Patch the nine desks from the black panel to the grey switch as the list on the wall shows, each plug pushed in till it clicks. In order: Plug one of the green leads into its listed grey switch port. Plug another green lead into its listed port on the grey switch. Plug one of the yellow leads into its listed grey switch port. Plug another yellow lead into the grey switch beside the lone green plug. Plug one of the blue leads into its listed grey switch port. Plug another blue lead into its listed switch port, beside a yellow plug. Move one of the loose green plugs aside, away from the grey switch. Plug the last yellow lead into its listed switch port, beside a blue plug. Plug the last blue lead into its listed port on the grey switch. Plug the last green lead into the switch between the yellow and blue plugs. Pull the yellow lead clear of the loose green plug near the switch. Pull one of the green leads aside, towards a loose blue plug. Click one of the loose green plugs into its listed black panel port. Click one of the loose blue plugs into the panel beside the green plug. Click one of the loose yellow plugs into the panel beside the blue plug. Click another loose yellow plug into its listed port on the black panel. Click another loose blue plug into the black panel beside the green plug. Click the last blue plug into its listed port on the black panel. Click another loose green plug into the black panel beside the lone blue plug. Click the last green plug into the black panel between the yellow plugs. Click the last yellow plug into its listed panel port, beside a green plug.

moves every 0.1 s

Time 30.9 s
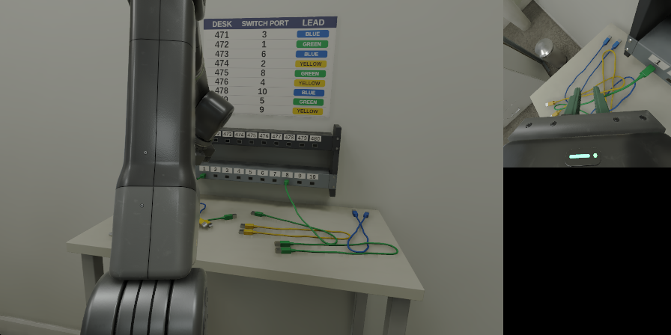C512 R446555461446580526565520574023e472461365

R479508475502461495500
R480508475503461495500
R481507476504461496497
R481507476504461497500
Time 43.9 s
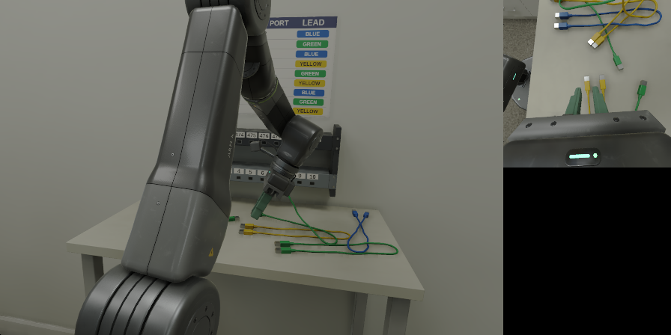C512 R504572435453588503506500600020e492464370

hold
R497504499
R495509499
R494514499501499500500
R493517500
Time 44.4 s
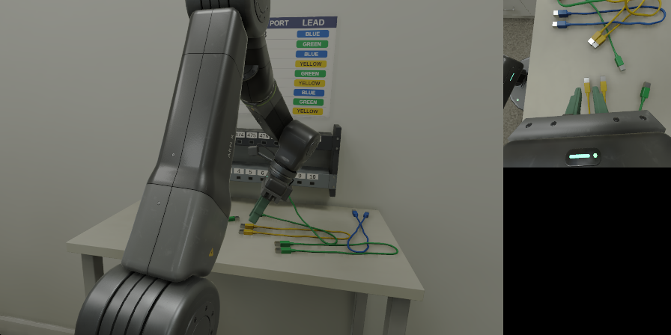C512 R503576435453588503506500600020e492465372

R494518500
R496515500
R498511499
R500507499
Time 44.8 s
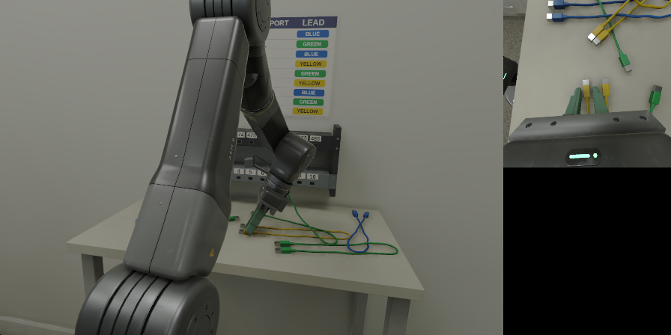C512 R501583436453588503505499600020e493467375

hold
R500500499
R499499499500500500480
hold
R500499499
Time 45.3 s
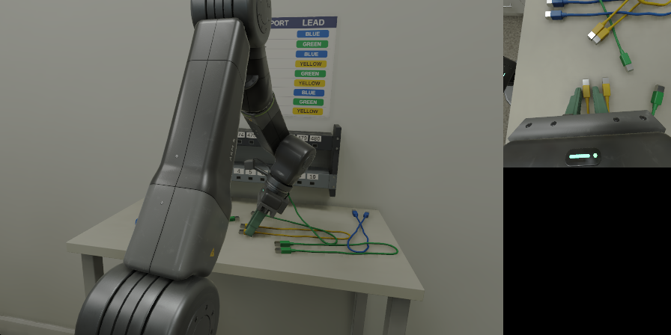C512 R501584436453588503505500600013e493467376

hold
hold
hold
R500495499
R500489498500502500500
